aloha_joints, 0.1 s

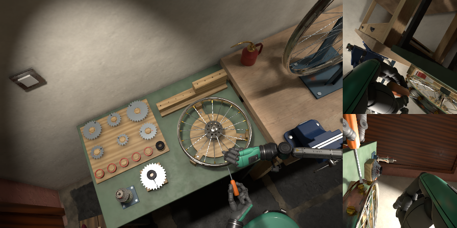R joints 51 47 -72 98 -25 10 25, 554 -23 147, 83 36 -42, -25 92 31, 0, tips 21 44 80, 18 46 124, 6 44 75, -10 40 66, -23 39 60. L joints 5 39 -49 106 9 9 -99, 432 14 55, 93 -30 19, 21 89 40, 11, tips 14 -32 124, 24 -58 125, 5 -58 125, -10 -43 56, -22 -41 51. Torso joints 332. Base. Camera 387 207 1181, 39 -13 -91, -54 -83 -11
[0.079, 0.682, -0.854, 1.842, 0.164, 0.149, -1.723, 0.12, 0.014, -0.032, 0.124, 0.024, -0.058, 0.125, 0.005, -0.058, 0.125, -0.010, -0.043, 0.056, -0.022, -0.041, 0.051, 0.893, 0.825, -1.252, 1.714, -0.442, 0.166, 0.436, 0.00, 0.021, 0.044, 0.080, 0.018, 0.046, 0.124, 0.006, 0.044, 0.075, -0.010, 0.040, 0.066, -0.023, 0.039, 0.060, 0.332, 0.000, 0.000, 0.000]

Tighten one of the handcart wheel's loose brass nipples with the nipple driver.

[0.091, 0.680, -0.860, 1.836, 0.163, 0.139, -1.721, 0.00, 0.016, -0.051, 0.118, 0.022, -0.048, 0.121, 0.005, -0.049, 0.121, -0.010, -0.043, 0.056, -0.022, -0.041, 0.051, 0.892, 0.825, -1.252, 1.714, -0.442, 0.166, 0.436, 0.00, 0.021, 0.044, 0.080, 0.017, 0.047, 0.125, 0.006, 0.044, 0.075, -0.010, 0.040, 0.067, -0.023, 0.039, 0.060, 0.332, 0.000, 0.000, 0.000]
